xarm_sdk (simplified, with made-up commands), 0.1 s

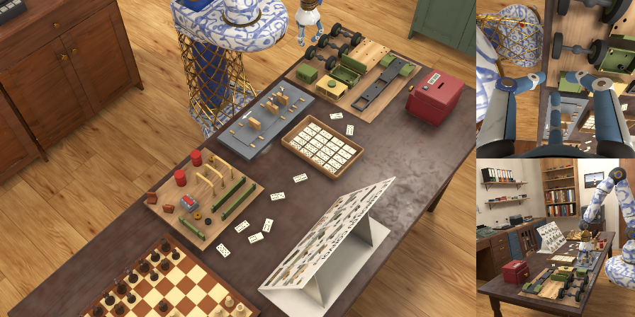R 341 53 140, 0 -1 -100, 92 -39 0, 38, tips 0 -27 146, 23 14 146, -24 14 147. Base. Camera 1174 -1209 1398, -42 42 -80, 76 65 -6
arm.set_servo_cartesian([341.0, 52.6, 140.0, 179.9, 0.4, 66.9])
arm.set_gripper_position(230)
arm.move_thumb(0.0, -27.2, 146.4)
arm.move_index(23.4, 13.6, 146.1)
arm.move_middle(-23.7, 13.7, 146.6)
base.move(0.0, 0.0, 0.0)

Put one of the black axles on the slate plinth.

arm.set_servo_cartesian([340.3, 66.9, 114.8, 180.1, 0.0, 61.9])
arm.set_gripper_position(232)
arm.move_thumb(0.0, -27.3, 146.4)
arm.move_index(23.7, 13.9, 146.2)
arm.move_middle(-23.7, 13.8, 146.2)
base.move(0.0, 0.2, 0.0)
